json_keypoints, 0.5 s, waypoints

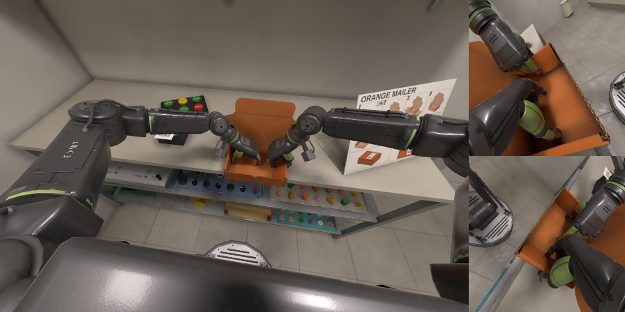R 444 -123 904, 1 -34 -94, 2 94 -34, 18, tips 15 25 124, 16 72 125, 6 44 70, -10 41 62, -21 40 56. L 458 10 876, 0 -1 -100, -7 100 -1, 57, tips 15 4 124, 15 -92 126, 6 -44 73, -10 -41 65, -22 -39 59. Base. Head 8 54. Camera 92 10 1413, 59 8 -80, 14 -99 0
{"right": {"points": [442.5, -82.2, 1016.9, 443.3, -141.0, 910.6, 444.0, -105.3, 897.6], "thumb": [15.3, 24.8, 124.3], "index": [15.5, 72.0, 124.9], "middle": [6.2, 43.7, 69.9], "ring": [-10.0, 41.1, 62.1], "little": [-21.2, 39.8, 56.3]}, "left": {"points": [457.6, 11.3, 996.0, 454.8, 48.1, 875.6, 460.5, -28.3, 876.5], "thumb": [15.0, 3.6, 124.1], "index": [15.3, -92.3, 125.6], "middle": [6.0, -43.7, 73.3], "ring": [-9.9, -40.7, 64.7], "little": [-21.6, -39.2, 58.6]}, "base": [0.0, 0.0, 0.000], "head": [0.141, 0.935]}

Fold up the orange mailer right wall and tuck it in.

{"right": {"points": [443.4, -81.5, 1014.0, 443.7, -134.4, 905.8, 444.0, -115.7, 898.6], "thumb": [17.2, 46.1, 118.7], "index": [16.9, 58.2, 122.1], "middle": [6.2, 43.7, 67.9], "ring": [-10.1, 41.4, 61.1], "little": [-21.1, 39.8, 54.8]}, "left": {"points": [456.2, 12.9, 979.3, 452.9, 49.1, 859.2, 458.4, -23.7, 859.3], "thumb": [14.9, -0.9, 124.7], "index": [14.5, -93.9, 125.5], "middle": [6.1, -43.8, 72.5], "ring": [-10.0, -40.8, 64.2], "little": [-21.3, -39.2, 58.7]}, "base": [0.0, 0.1, 0.001]}
